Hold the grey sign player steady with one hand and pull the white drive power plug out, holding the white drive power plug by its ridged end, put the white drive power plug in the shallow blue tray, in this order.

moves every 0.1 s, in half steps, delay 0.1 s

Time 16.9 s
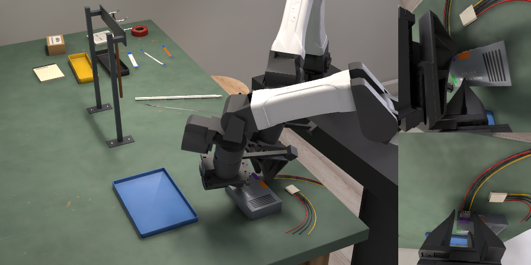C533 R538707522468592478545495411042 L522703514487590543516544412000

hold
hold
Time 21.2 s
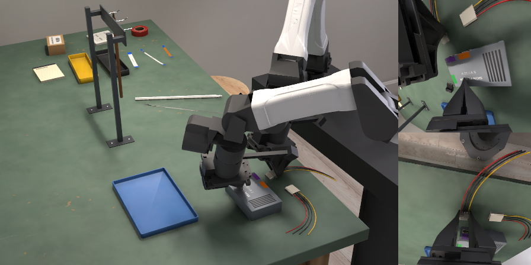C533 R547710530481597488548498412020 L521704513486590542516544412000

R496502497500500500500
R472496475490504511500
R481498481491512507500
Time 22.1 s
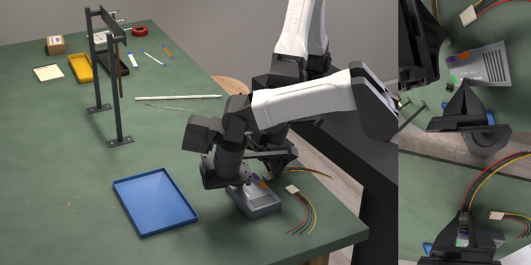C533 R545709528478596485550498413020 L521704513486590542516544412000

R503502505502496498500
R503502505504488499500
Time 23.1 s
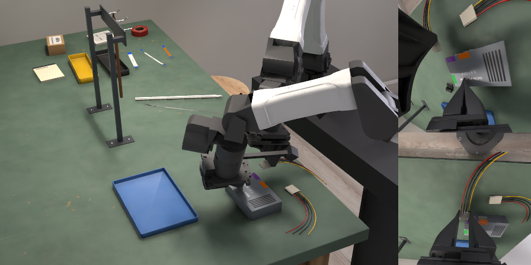C533 R540699528477597489532497405020 L521703513486589543516545412000

R395434482493542505500 L518468489496500497500
R389452483495542503500 L528442478
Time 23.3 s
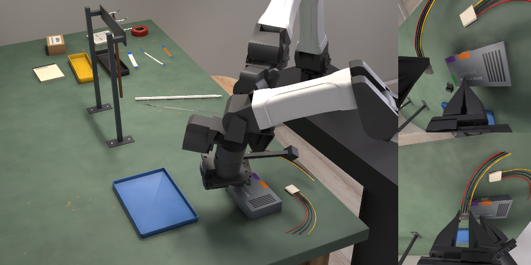C533 R531692526474596489519494402020 L522702514486589543516545412000

R385472487498544502500 L531418463497500504540
R386490489498544500500 L531402450499500508540
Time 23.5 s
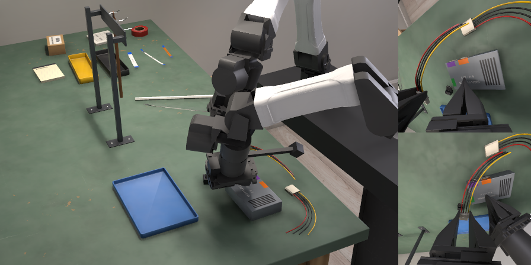C533 R520687524472595490506491401020 L526699512490590543518544412000

R388500491498544500500 L534402445498500510540
R386508493498544500500 L544414443499500506540
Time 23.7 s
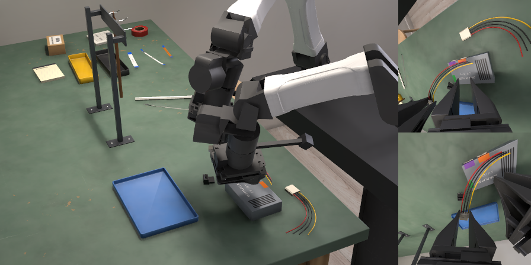C533 R509686522470595492492489401020 L529691507488590543517544412036

R385514495498544502500 L552430442500500502533
R388526493498544500500 L551448452
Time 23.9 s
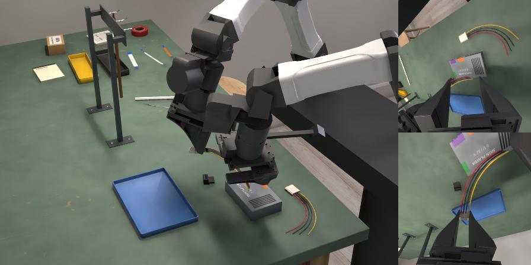C533 R498686521469595494478487403020 L533683502485590542516544412074

R392538492498542500500 L540460464
R403558496498542500500 L526474480
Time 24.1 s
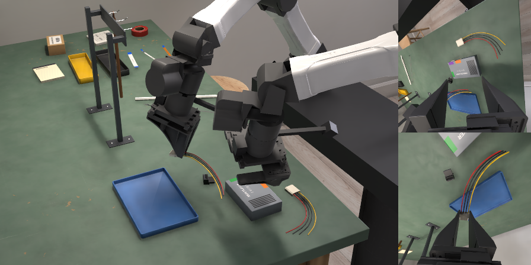C533 R487688519468595497465485408020 L537679497486590542517544412075

R418570505500540498500
R443574511500534498500
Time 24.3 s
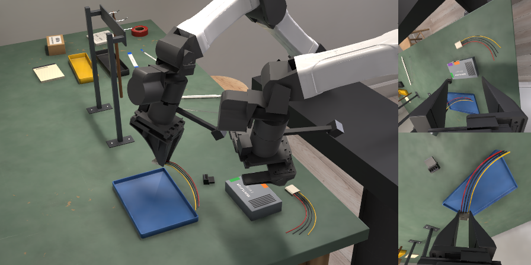C533 R478693518467594499453483413020 L538678496486590541517543411075

R466564510500528498500 L506484499
R482542509502518498500
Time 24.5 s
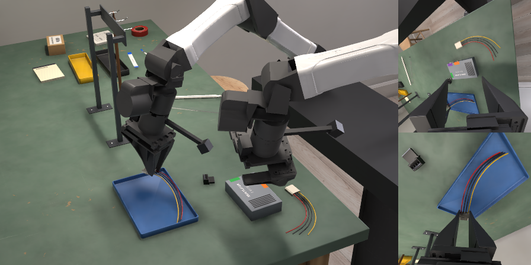C533 R473699518467595502445482418020 L539678496486590541517543411075

hold
hold
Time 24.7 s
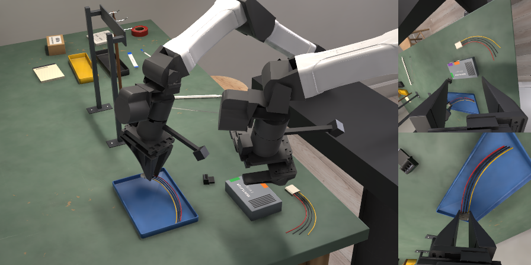C533 R472702519468595503441483421020 L539678496486590541517543411075

R495510505
R495512505
R492522509
R492532511502502500500
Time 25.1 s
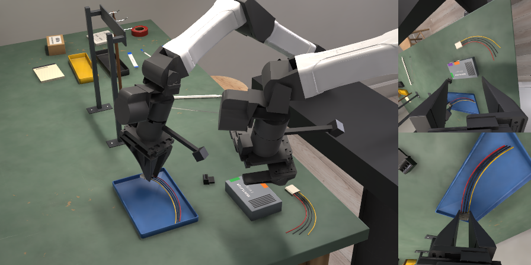C533 R472702519468595503441483421020 L539678496486590541517543411075

R492540511
R496544512502500498500
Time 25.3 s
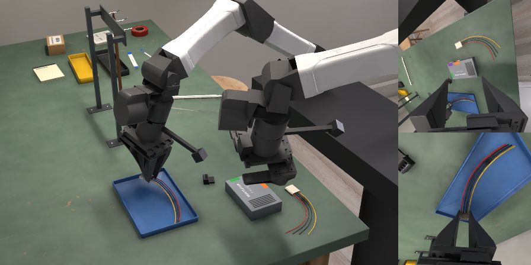C533 R472704519468595503441482421020 L539678496486590541517543411075

R498542510
R499540508505498497500
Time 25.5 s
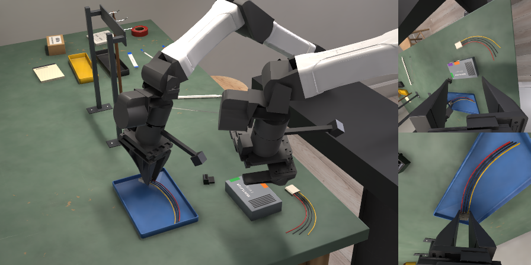C533 R471706519468595503441482421020 L539678496486590541517543411075

hold
hold
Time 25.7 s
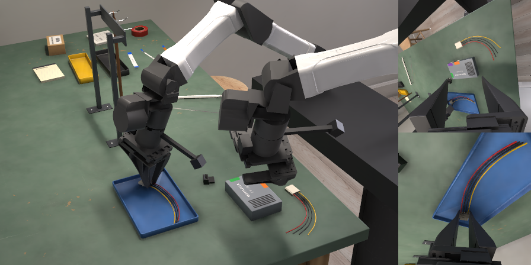C533 R471708519468595503441483421020 L539678496486590541517543411075

hold
R497512506502500498514
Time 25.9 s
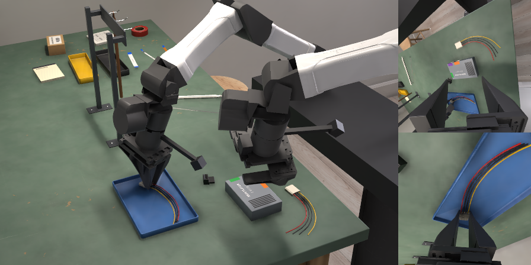C533 R471709520468595504441483421020 L539678496486590541517543411075

R497506506
R499508506
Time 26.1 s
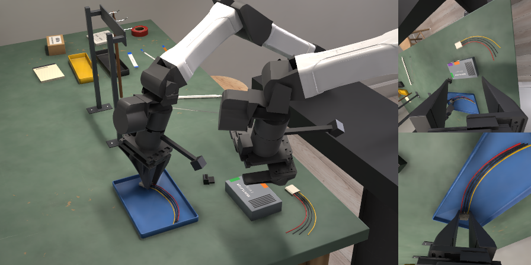C533 R471708519468595503441483421032 L539678496486590541517543411075

hold
hold
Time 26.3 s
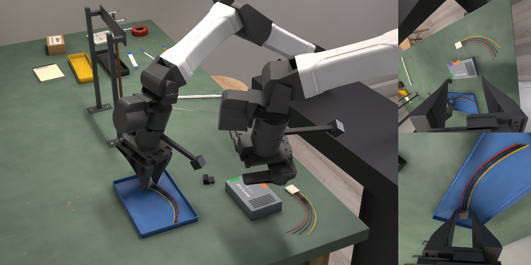C533 R471708519468595503441483421034 L539678496486590541517543411075

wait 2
R505480509
R512448512502500498540
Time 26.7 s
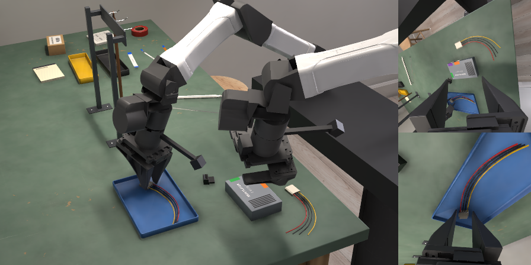C533 R471708519468595504441483421034 L539678496486590541517543411075

R519408517
R519374519
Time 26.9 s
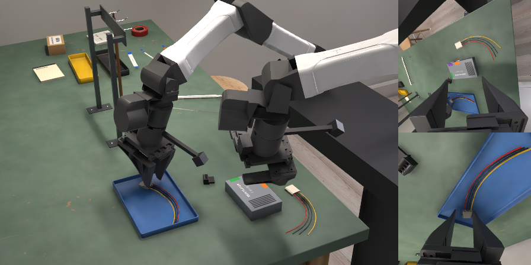C533 R473705521471595505441486420050 L539678496486590541517543411075

R526362525
R534374530
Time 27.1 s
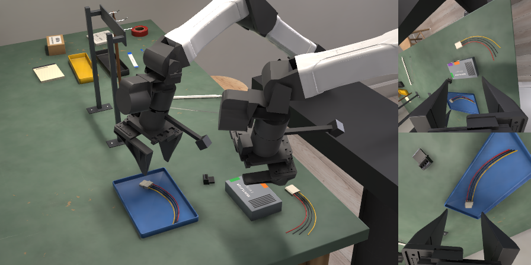C533 R475693522470595505441485421074 L539678496486590541517543411075

R538402537
R541432535
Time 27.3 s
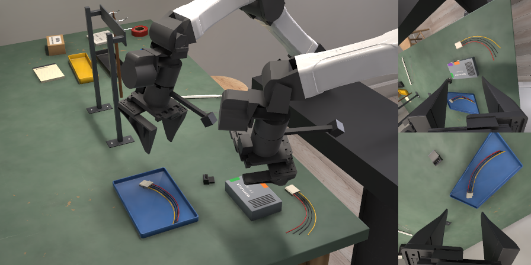C533 R478682525468595504441483421074 L539678496486590541517543411075

R530462525
hold
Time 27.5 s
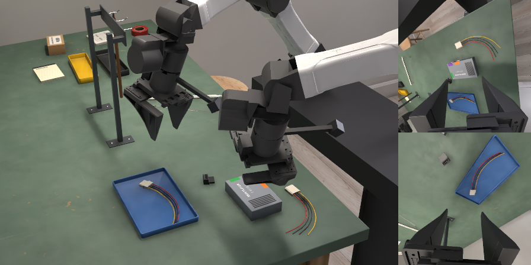C533 R481677528469595504441484421074 L539678496486590541517543411075

R507488509
hold
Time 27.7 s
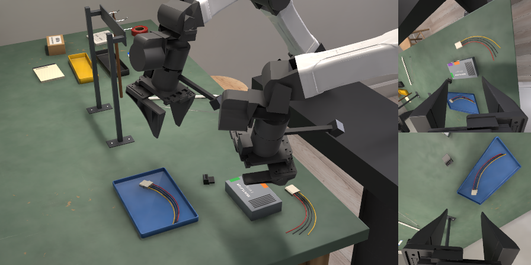C533 R482677528469595504441484421074 L539678496486590541517543411075

hold
hold
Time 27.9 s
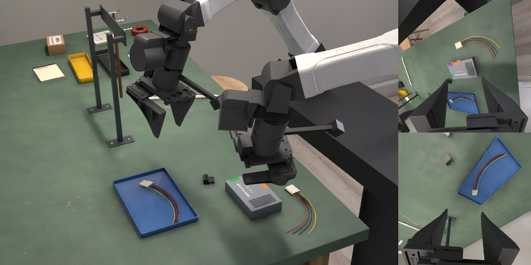C533 R482677528469595504441485421074 L539678496486590541517543411075

hold
hold
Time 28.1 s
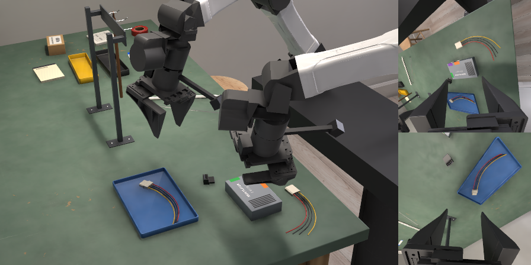C533 R482677528469595504441485421074 L539678496486590541517543411075

hold
hold
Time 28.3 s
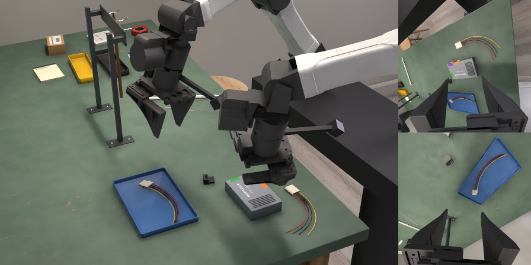C533 R482677528469595504441485421074 L539678496486590541517543411075

hold
hold
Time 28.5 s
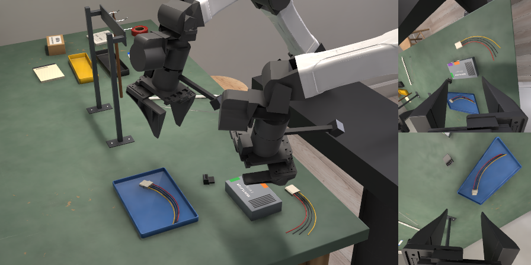C533 R482677528469595504441485421074 L539678496486590541517543411075

done
